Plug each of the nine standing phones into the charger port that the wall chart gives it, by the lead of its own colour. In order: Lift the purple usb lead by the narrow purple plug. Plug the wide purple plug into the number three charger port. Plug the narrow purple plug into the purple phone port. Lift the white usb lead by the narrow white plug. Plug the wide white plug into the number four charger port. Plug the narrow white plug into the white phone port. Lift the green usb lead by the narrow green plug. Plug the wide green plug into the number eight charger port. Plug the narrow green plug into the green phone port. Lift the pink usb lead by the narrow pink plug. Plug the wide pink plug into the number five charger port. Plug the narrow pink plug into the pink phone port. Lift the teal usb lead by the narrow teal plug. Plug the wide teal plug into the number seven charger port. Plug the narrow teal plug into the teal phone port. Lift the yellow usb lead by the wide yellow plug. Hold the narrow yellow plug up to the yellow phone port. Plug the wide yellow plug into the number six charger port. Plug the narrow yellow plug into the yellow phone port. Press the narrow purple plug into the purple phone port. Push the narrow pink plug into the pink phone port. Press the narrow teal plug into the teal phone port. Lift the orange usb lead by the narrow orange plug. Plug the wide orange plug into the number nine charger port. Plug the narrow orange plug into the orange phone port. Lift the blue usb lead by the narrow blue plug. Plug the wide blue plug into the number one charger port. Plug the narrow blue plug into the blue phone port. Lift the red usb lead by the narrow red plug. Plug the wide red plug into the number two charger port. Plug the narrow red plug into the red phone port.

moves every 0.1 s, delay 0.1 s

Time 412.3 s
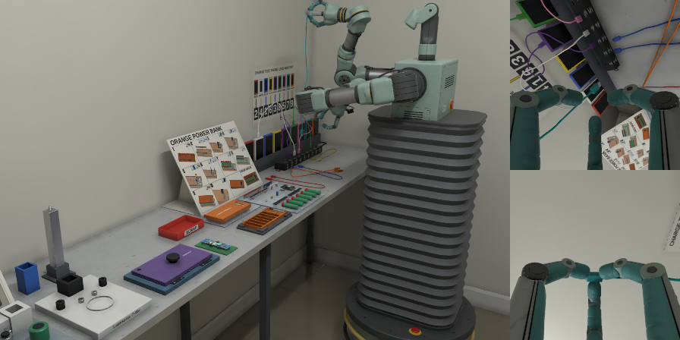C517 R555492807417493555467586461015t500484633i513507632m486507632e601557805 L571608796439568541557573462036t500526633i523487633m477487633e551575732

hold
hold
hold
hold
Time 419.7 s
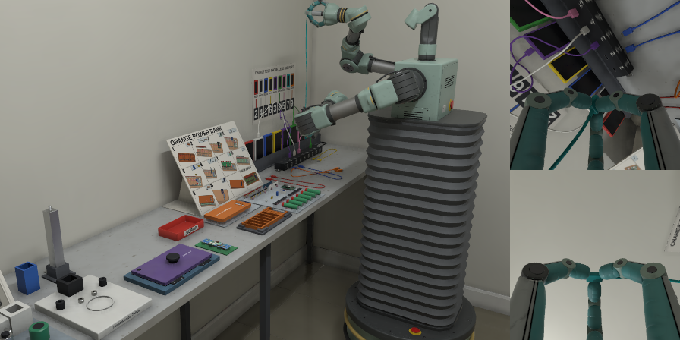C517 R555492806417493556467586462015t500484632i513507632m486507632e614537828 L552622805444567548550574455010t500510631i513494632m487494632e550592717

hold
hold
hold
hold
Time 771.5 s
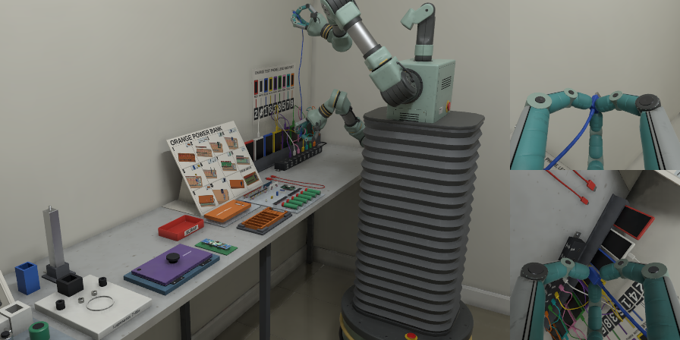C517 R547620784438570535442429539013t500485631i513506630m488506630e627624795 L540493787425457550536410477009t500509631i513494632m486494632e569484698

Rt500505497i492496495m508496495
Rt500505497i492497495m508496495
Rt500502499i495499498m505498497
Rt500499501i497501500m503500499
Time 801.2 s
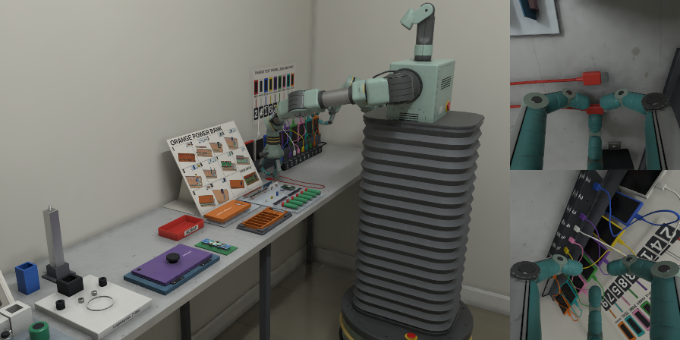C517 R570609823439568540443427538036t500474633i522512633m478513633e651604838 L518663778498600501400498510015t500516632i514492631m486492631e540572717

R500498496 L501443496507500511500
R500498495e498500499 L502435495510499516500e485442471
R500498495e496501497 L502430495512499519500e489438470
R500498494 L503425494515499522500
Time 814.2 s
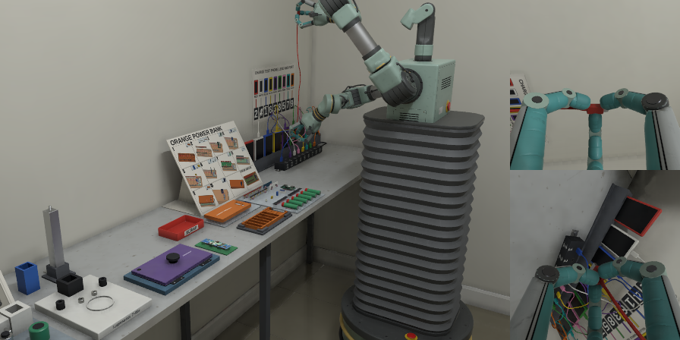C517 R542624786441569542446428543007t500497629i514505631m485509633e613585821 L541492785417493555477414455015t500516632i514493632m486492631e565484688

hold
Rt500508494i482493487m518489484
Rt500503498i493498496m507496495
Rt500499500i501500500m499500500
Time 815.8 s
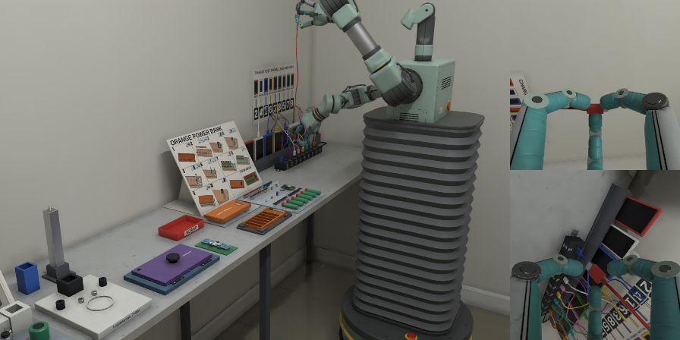C517 R542624786441569542446428543036t500474633i523513632m477513633e613585821 L541492785417493555477414455015t500516632i514493632m486493632e565484688

hold
hold
hold
hold
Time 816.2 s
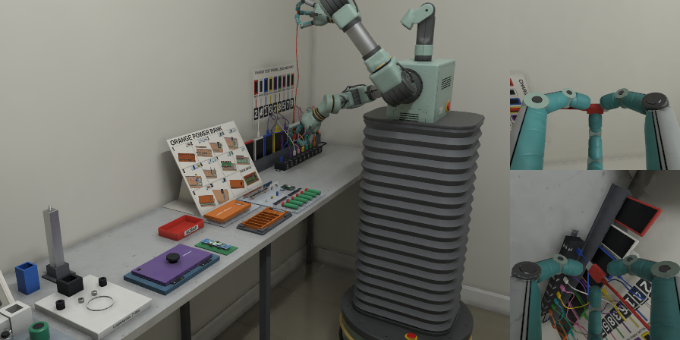C517 R542624786441569542446428543036t500474633i523513632m477513633e613585821 L541492785417493555477414455015t500516632i514493632m486493632e565484688

hold
hold
hold
hold
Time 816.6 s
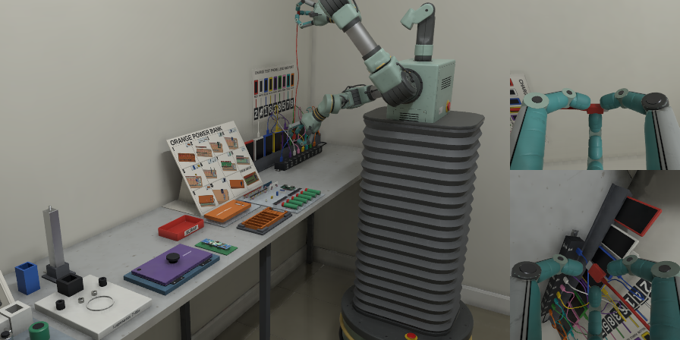C517 R542624786441569542446428543036t500474633i523513632m477513633e613585821 L541492785417493555477414455015t500516632i514493632m486493632e565484688

R500500497509505504500t500502500i498499500m502499500
R499500495517509508500t500503498i496498498m505497497
R499500493516509508500t500503500i497499500m503498500
Rt500504500i496498500m504498500
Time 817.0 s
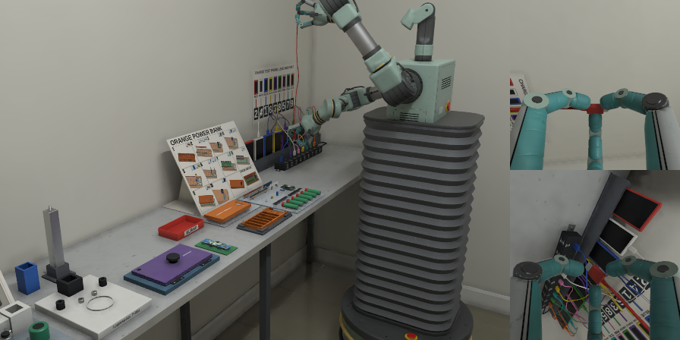C517 R542624785441559555453419536030t500477632i520511631m481511631e610589814 L541492785417493555477414455015t500516632i514493632m486493632e565484688

R501497498503502502500i497498501m503498501
Rt500503500i497498500
Rt500503498i495497497m505497497
R502499500t500510494i487492491m514492491
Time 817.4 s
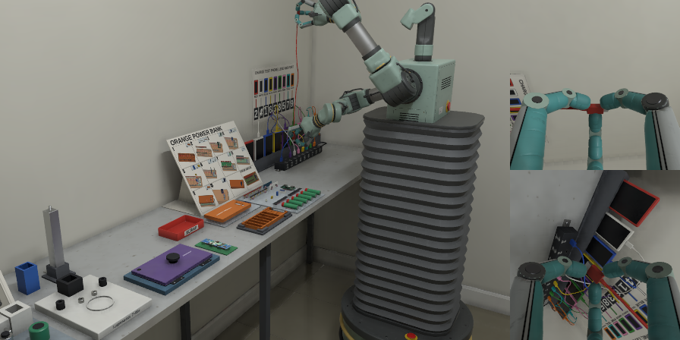C517 R541623785441556558455417534022t500480632i516509632m484509632e609590813 L541492785417493555477414455015t500516632i514493632m486493632e565484688

Rt500501499i498499499m503499499
Rt500504498i492496496m508496495
Rt500496504i501504503m498504503
Rm498504503
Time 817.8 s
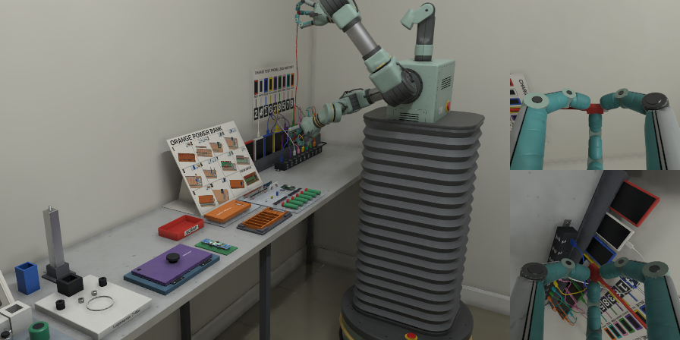C517 R541624785441556558455417534015t500485630i515506631m486506631e609590813 L541492784417493555477414455015t500516632i514493632m486493632e565484688

Ri502504503m497505503
hold
Ri500501500m499500500
Ri500500499m500499499
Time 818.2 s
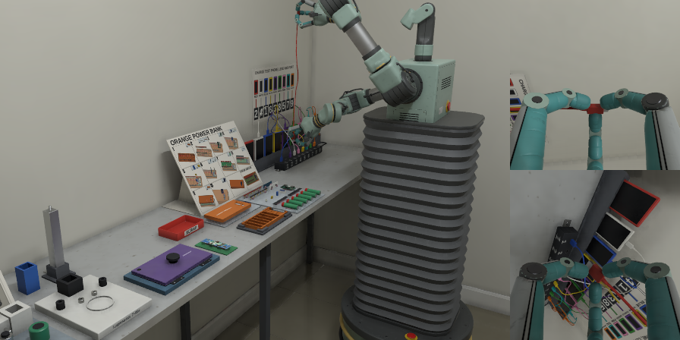C517 R541624785441556558455417534022t500482633i517510633m483510634e609590813 L541492785417493555477414455015t500516632i514493632m486493632e565484688

Rm501499499
hold
Ri500499500
hold
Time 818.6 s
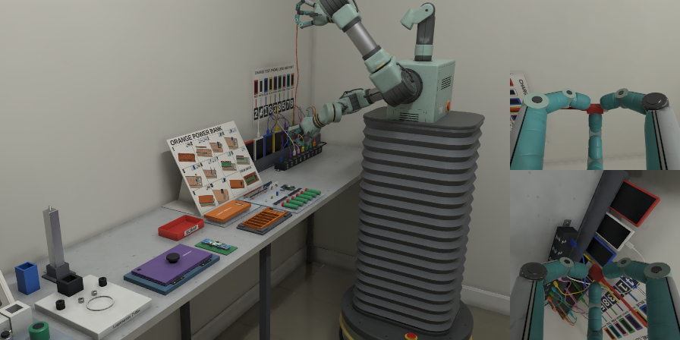C517 R541624785441556558455417534021t500482633i516510632m484509633e609590813 L541492785417493555477414455015t500516632i514493632m486493632e565484688

R500498501
R498499503
R498499504
R499499502
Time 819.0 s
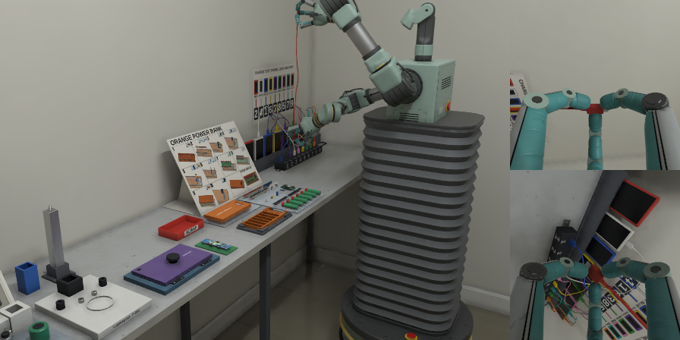C517 R541624786441556558455417534021t500482633i516509633m484509633e609589813 L541492785417493555477414455015t500516632i514493632m486493632e565484688

hold
hold
Rt500502500i498499500m502499500
Rt500505500i496498500m505497500
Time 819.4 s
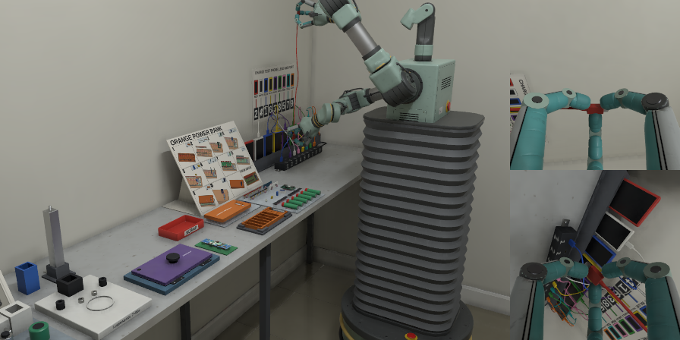C517 R540624786441556558455417534021t500482633i516509633m484509633e609589813 L541492785417493555477414455015t500516632i514493632m486493632e565484688

Ri496498500
Rt500501499i498499499m502499499
Rt500507494i489494492m510494492
Rt500513489i481489484m518490484
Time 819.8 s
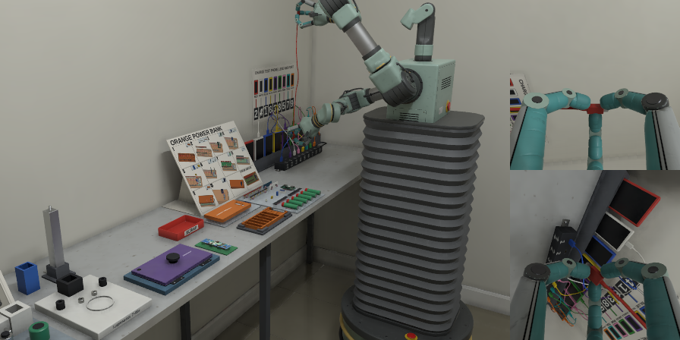C517 R540624786441556558455417534015t500484633i514508632m487507632e609589813 L541492785417493555477414455015t500516632i514493632m486493632e565484688

Rt500517487i478487480m522488480
Ri480490483m520490483
hold
Ri480491484
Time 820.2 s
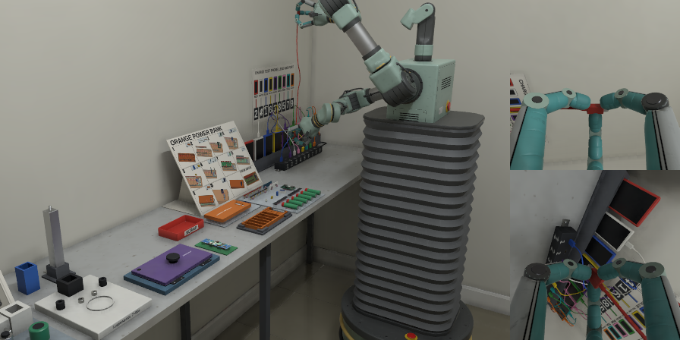C517 R540624786441556558455417534011t500486632i513505630m487505631e609589813 L541492785417493555477414455015t500516632i514493632m486493632e565484688

Rm521491483
hold
hold
Rt500514488i481492486m519492485
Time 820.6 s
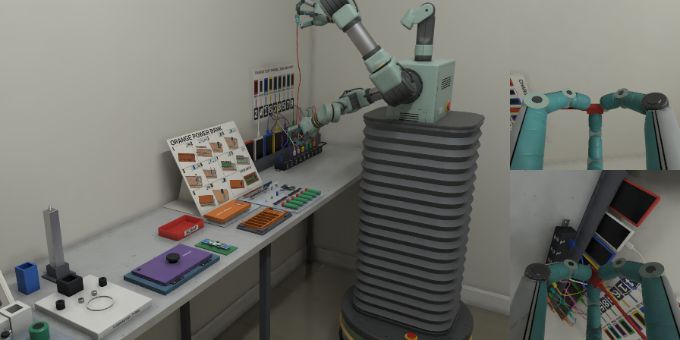C517 R540624786441556558455417534011t500486632i513505630m487505631e609589813 L541492785417493555477414455015t500516632i514493632m486493632e565484688

Rt500507495i491496494m510496494
Rt500499500i499500500m501500500
Rt500498500i501501500m499501500
Rt500497500i502502500m498502500
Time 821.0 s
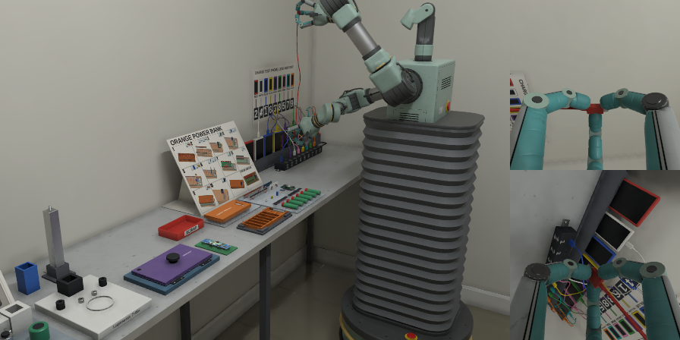C517 R540624786441556558455417534014t500485633i514506631m486506631e609589813 L541492785417493555477414455015t500516632i514493632m486493632e565484688

Rt500496499i503502499m497502499 Li489508491m510507493
Rt500490500i508506500m492506500
Rt500491500i509507501m491507501
Ri506505502m494505502
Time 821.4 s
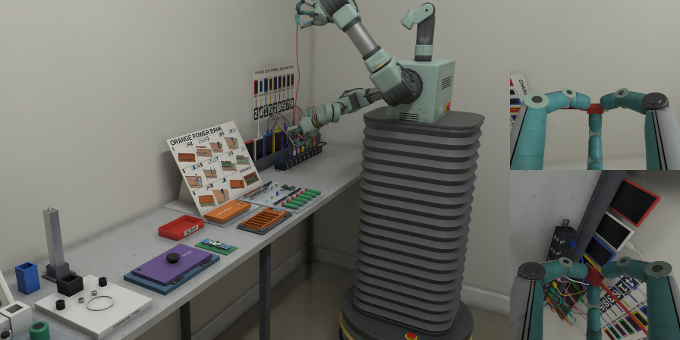C517 R540624786441556558455417534030t500477632i520511631m479510631e609589813 L541492785417493555477414455015t500516632i514493631m486493632e565484688

Ri502502501m498502501
Rm500501501
hold
hold
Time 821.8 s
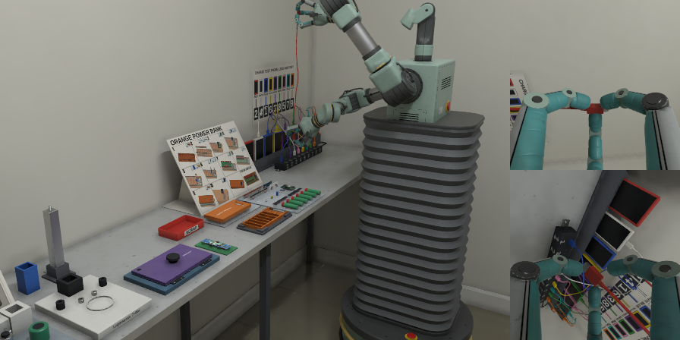C517 R540624786441556558455417534036t500474632i523513632m477513633e609589813 L541492785417493555477414455015t500516632i514493631m486493632e565484688

Ri500500501
hold
hold
hold
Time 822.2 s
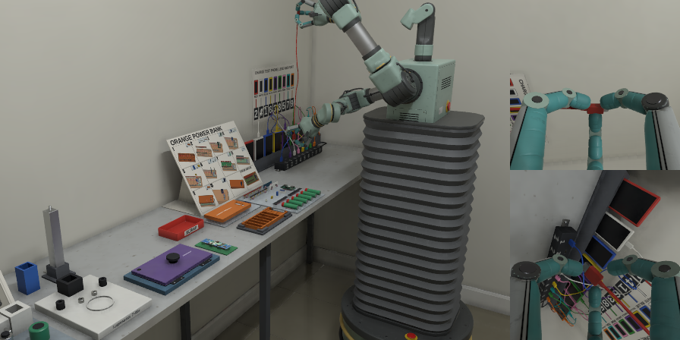C517 R540624786441556558455417534036t500474632i523513633m477513633e609589813 L541492785417493555477414455015t500516632i514493631m486493632e565484688

hold
hold
hold
hold
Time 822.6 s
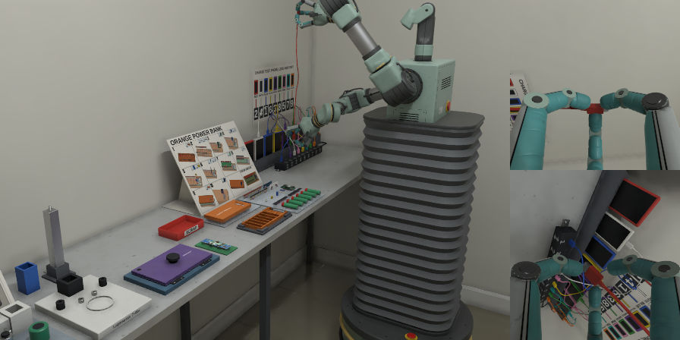C517 R540624786441556558455417534036t500474632i523513633m477513633e609589813 L541492785417493555477414455015t500516632i514493631m486493632e565484688

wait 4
R503498499493495497500i499500500
R505498498488492494500t500504498i494497497m505497497
R504497499488492495500t500503500i497499500m503498500
Rt500504500i496498500m504498500
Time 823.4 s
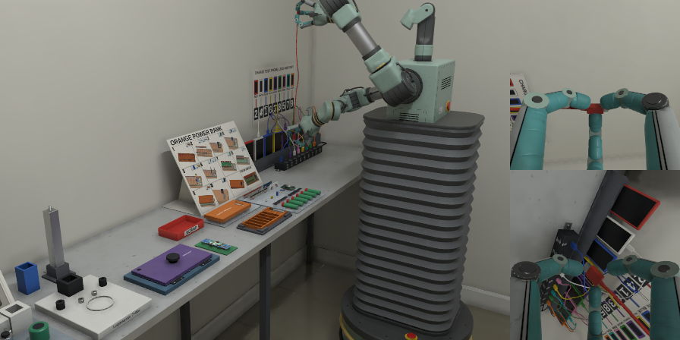C517 R541624785440563549450422538032t500476632i520512632m479512632e611586818 L541492784417493555477414455015t500516632i514493631m486493632e565484688

R502498499t500503501i497498501m503498501
Rt500503501m504498501
Rt500503500
Rt500505497i492495495m508495495
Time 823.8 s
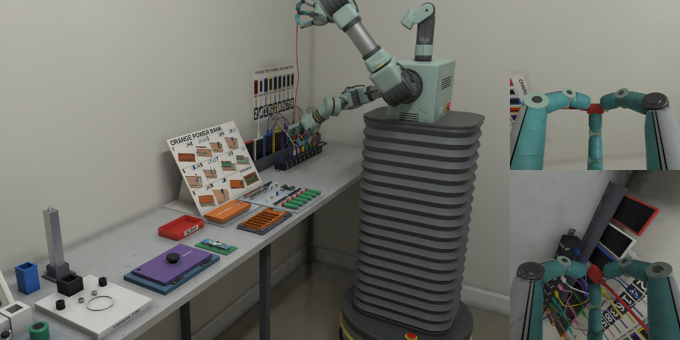C517 R541624785440566545448425540024t500480633i517510633m483510633e612586819 L541492785417493555477414455015t500516632i514493631m486493632e565484688

Rt500501500i499500500m501500500
Rt500504498i493497496m507496496
Rt500499502i502502502m498502502
Ri502502502m498502501
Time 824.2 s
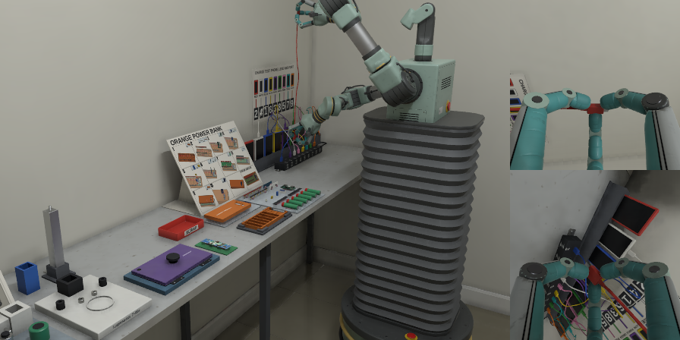C517 R541624785440566545448425540017t500483631i514507631m486507632e612586819 L541492785417493555477414455015t500516632i514493631m486493632e565484688

hold
hold
hold
hold
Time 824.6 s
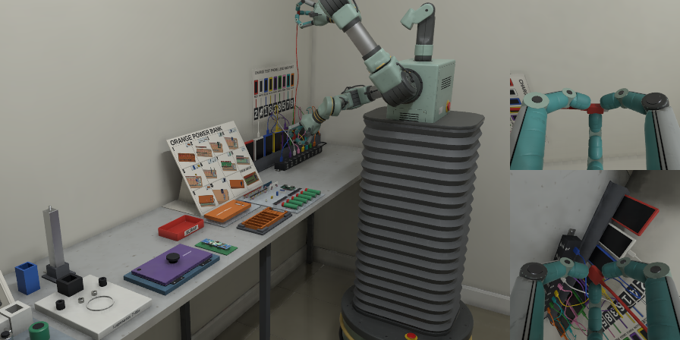C517 R541624785440566545448425540021t500482633i516509633m483510633e612586819 L541492785417493555477414455015t500516632i514493631m486493632e565484688

Rm501500500
hold
hold
hold
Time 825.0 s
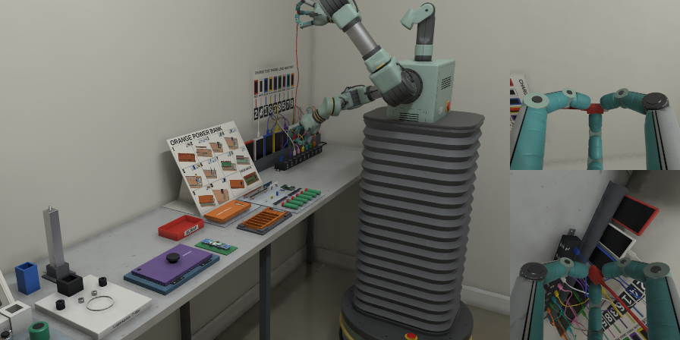C517 R541624785440566545448425540021t500482633i516510633m484510633e612586819 L541492785417493555477414455015t500516632i514493631m486493632e565484688

R501498500
hold
Rt500504500i496497500m504497500
Rt500505500i495497500
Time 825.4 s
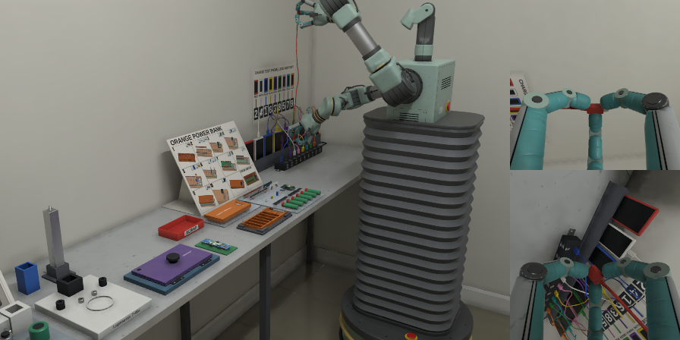C517 R541624785440566545448425540021t500482633i516510633m484510633e612586819 L541492785417493555477414455015t500516632i514493631m486493632e565484688

Rt500505500m504497500
Rt500505500i500500499m500500499
Rt500504500
Rt500505500
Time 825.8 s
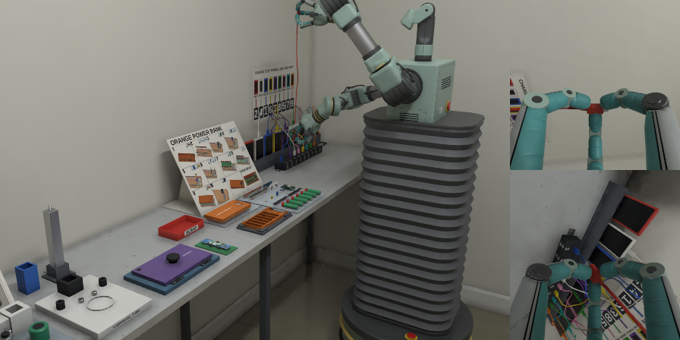C517 R541624785440566545448425540014t500488633i515508634m485508634e612586819 L541492785417493555477414455015t500516632i514493631m486493632e565484688

Rt500505495i488494493m511494493
Rt500510491i480489486m519489486
Rt500514486i475487478m524486479
Rt500514488i476488479
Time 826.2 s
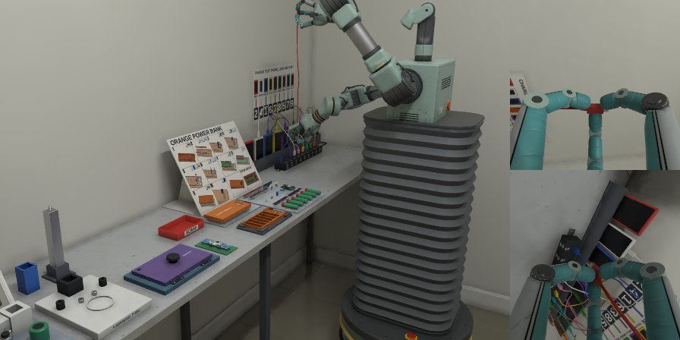C517 R541624785440566545448425540010t500491631i514506632m486506632e612586819 L541492785417493555477414455015t500516632i514493631m486493632e565484688

Ri476489479m524489479
hold
hold
Rm524488479
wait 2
R505494511501493497500 L493502492503497495500
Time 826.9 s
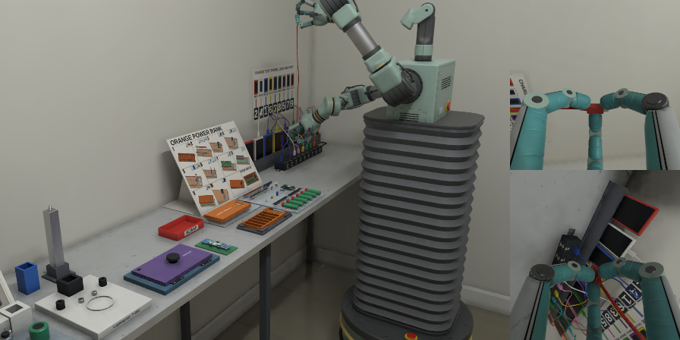C517 R541624785440566545448425540010t500491631i514506632m486506632e612586819 L541492785417493555477414455015t500516632i514493631m486493632e565484688

R509489525503486494500 L483507483506494490500
R514480544506475492500 L469515472512489482500
R518472554509467491500 L461523465517486478500
R520463559512462491500 L457531461521483475500
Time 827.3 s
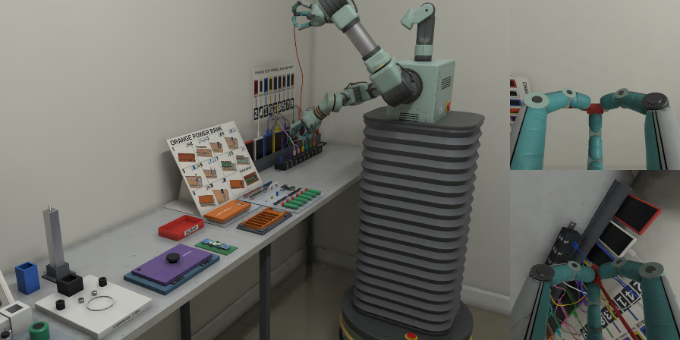C517 R544620795437568536436427525010t500491631i514506632m486506632e623578834 L534496778412500548470422445015t500516632i514493631m486493632e562486683

R519457557515461493500t500513489 L459536462523482475500
R517452551518461495500 L463542465525481476500
R514448545521462498500e559459533 L467546469526481478500
R512442538524464501500 L471552473526481480500
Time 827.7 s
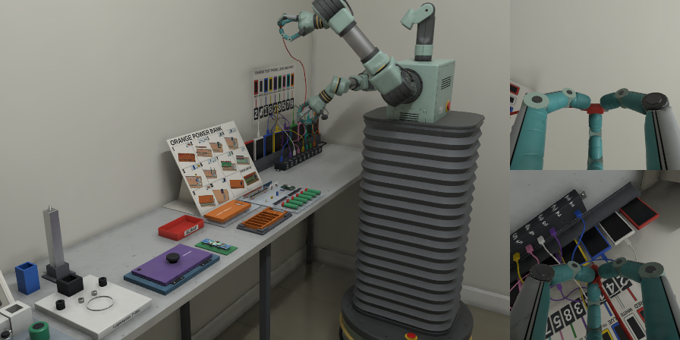C517 R550606814430569518428433480010t500491631i514506632m486506632e646564851 L519510765406517531465451420015t500516632i514493631m486493632e557490679

R510437534527466505500 L474558476526481481500
R509433530529470509500 L477563479526480482500
R508430526531473512500 L480566481526480484500
R507428520533476514500 L484568485526481486500
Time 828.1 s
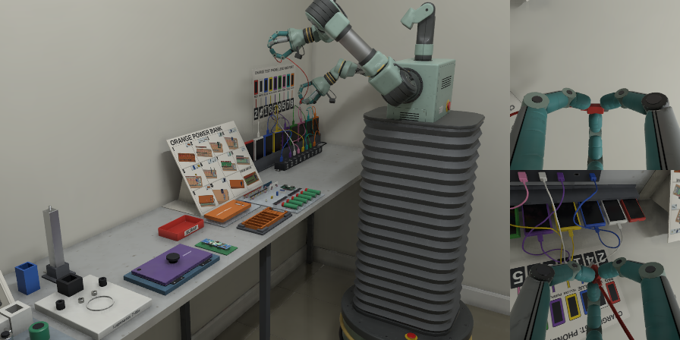C517 R553584826421560510449443435010t500491631i514506632m486506632e662553856 L509531757406531517478486403015t500516632i514493631m486493632e552495681

R505428515536479514500 L489568489527483489500
R503429507538483514500 L494567493529484491500
R501431500539487513500 L499566497530485492500
R499432492540491513500 L505565502530487493500t500491494i489507492m510508493
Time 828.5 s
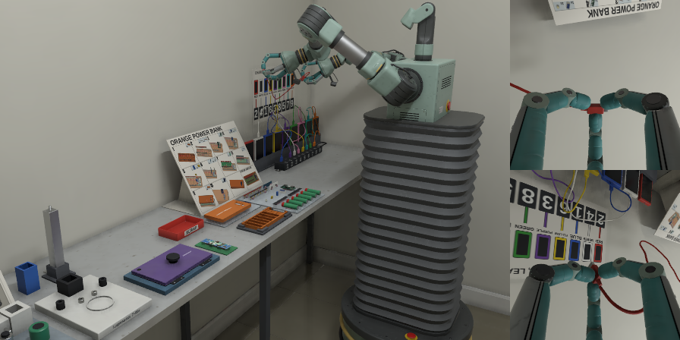C517 R555558831410542511476473407010t500491631i514506632m486506632e669546857 L505556754409540509499521402015t500516632i514493631m486493632e546504686

R497433487541494513500 L510564506530488493500
R494435481541497513500t500513490i476488478m524488478 L514562510530490493500
R493437478541500512500e476474490 L516560512531490492500
R492441475541503511500e471472487 L518557514531491492500
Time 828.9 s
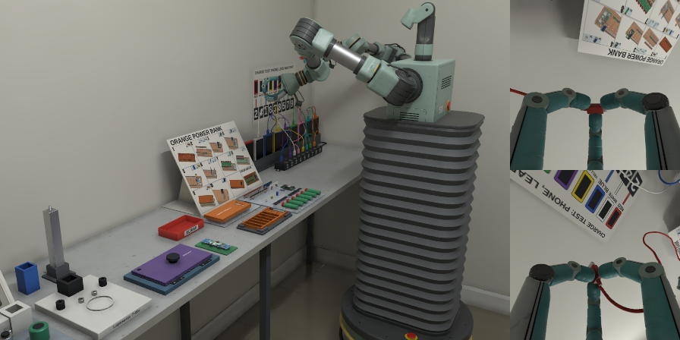C517 R553535828404520520484518403010t500491631i514506632m486506632e664538855 L509578756411544511516553417015t500516632i514493632m486493632e540516695

R491444473541505510500 L520553515531491492500e484551518
R490450471541507509500 L522547517532492492500e484556514
R490454469541509507500 L523544518532492491500e484563509
R489459465541512505500 L525539520533493492500e487567507
